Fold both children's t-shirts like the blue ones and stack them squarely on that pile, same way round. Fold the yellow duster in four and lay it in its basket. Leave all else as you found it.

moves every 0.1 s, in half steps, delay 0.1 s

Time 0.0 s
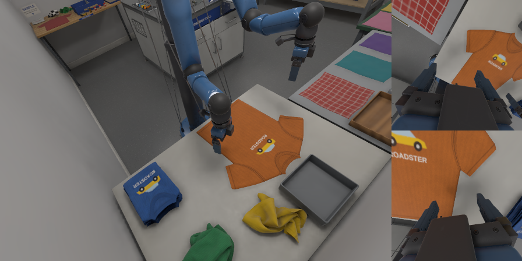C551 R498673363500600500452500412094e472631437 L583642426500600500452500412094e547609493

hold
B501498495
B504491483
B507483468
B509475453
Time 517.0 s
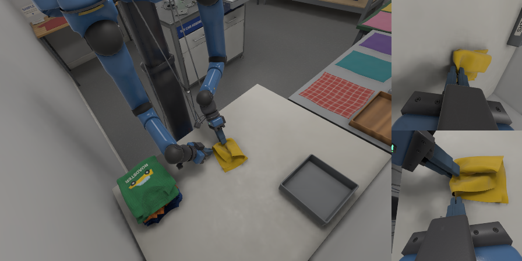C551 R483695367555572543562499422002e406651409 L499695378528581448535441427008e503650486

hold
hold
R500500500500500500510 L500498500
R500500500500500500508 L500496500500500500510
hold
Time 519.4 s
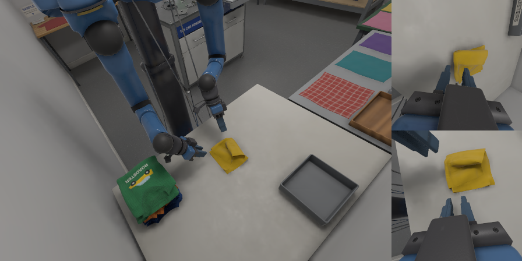C551 R474684361552581526549497413022e404650414 L501681389522588458514454412031e502649490

R490480488492518507500 L525482517513526493500
R488482489492518507500 L527484518513526493500
R489482490494518508503 L527484517513526493500
R492482489494518508500 L527486517512526495500
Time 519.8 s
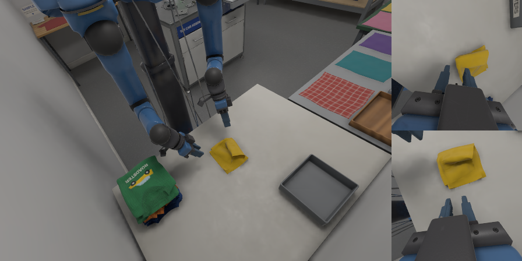C551 R472680358550586513537493407025e402650416 L507677393518591463494464407034e499649490

R493482487494518508500 L528486515512526495503
R493484487494516508500 L531488514511526492500
R493484487492516507503 L534488513511526492500
R493486487493516505500 L533490510512526495500
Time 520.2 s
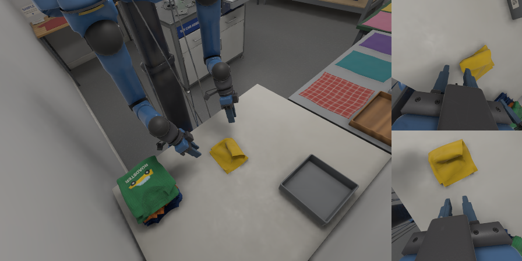C551 R470676356545589503524491403028e401649417 L513674396516593468473473408037e495649489

R494488490495516506500 L531494509512522495500
R496492491495512504500 L525498508509518496500
R498496495496508503500 L518498505505512496500
R499498497 L510498503504506497500
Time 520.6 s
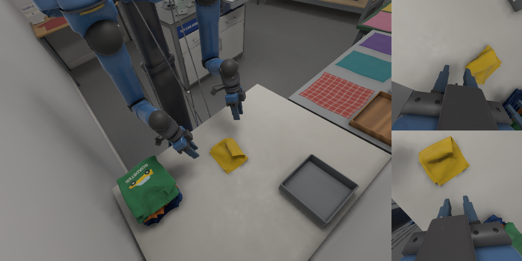C551 R469673353541591494514487402031e400649416 L520672398514595472456481412037e493650484

R500498500499502502500
hold
hold
R510500494501496503500
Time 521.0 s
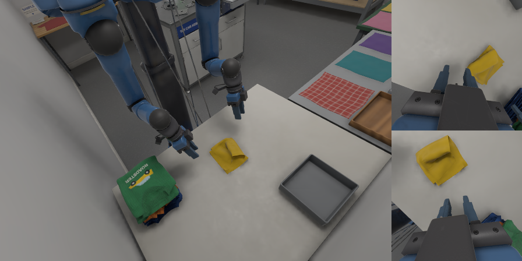C551 R468673353540591492511486402031e400649416 L521672398514595473454483413037e493650483

R522502489498492508500
R534506482498486512500
R544510480499482515500
R550514478498482517500
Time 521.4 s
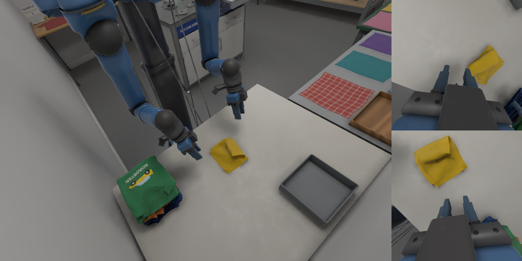C551 R473673351535593493518486403031e404651409 L521672398515595473454483413037e493650483

R552518478497482519500
R553522480497480519500 L500500500
R552524482499480520497
R552530482503482520500
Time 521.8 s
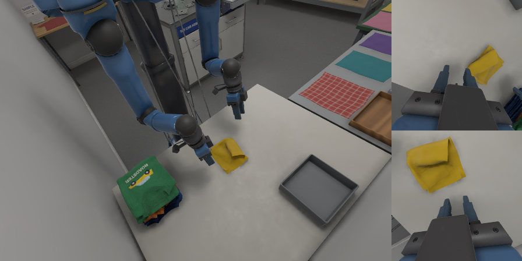C551 R484678346522597496534489407031e416652396 L521672398515595473454483413037e493650483

R551536484505482521500
R548540486503484520500
R544540489502486517500
R534534491502488513500
